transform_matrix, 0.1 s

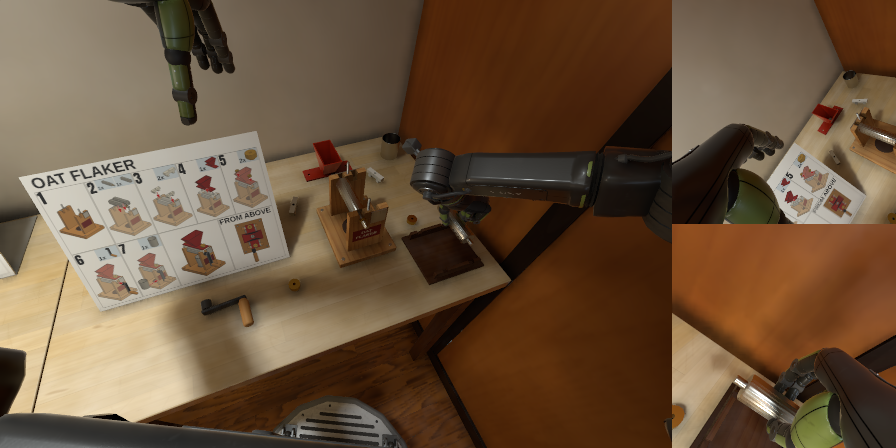R 535 -222 911, 4 -6 -100, 42 -90 7, 25, tips 15 30 124, 24 70 125, 6 70 125, -10 42 56, -22 42 51. L 424 185 1251, 0 0 -100, -100 0 0, 96, tips 15 12 123, 21 -106 124, 4 -106 125, -13 -107 122, -28 -104 102. Base. Head 5 52. Camera 99 7 1421, 61 5 -79, 9 -100 0
right matrix: 0.907 0.420 0.038 0.535 0.421 -0.905 -0.065 -0.222 0.007 0.075 -0.997 0.911; gripper: 0.025; thumb: 0.015 0.030 0.124; index: 0.024 0.070 0.125; middle: 0.006 0.070 0.125; ring: -0.010 0.042 0.056; little: -0.022 0.042 0.051
left matrix: -0.001 -1.000 -0.002 0.424 -1.000 0.001 -0.002 0.185 0.002 0.002 -1.000 1.251; gripper: 0.096; thumb: 0.015 0.012 0.123; index: 0.021 -0.106 0.124; middle: 0.004 -0.106 0.125; ring: -0.013 -0.107 0.122; little: -0.028 -0.104 0.102
base: 0.000 0.000 0.000
head: 0.085 0.904

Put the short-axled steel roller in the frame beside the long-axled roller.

right matrix: 0.909 0.415 -0.029 0.542 0.416 -0.906 0.078 -0.194 0.006 -0.083 -0.997 0.931; gripper: 0.011; thumb: 0.018 0.060 0.111; index: 0.021 0.054 0.121; middle: 0.005 0.054 0.119; ring: -0.010 0.043 0.056; little: -0.021 0.042 0.051
left matrix: -0.001 -1.000 -0.002 0.425 -1.000 0.001 -0.002 0.185 0.002 0.002 -1.000 1.250
